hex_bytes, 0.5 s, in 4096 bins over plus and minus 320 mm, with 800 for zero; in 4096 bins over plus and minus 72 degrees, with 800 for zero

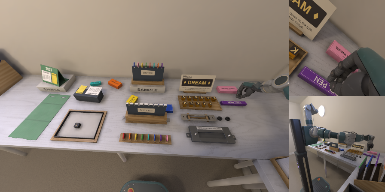R 588 498 439, 0 100 -1, 0 1 100, 0, tips 15 43 123, 24 51 125, 6 51 124, -10 41 58, -21 39 53. Base. Camera 594, 0 74 67, 100 0 0

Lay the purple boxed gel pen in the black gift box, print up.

77D84B8FC8047F984C97F7FF76380D80389E8027FF89580B8017FC8297FD800821800800800
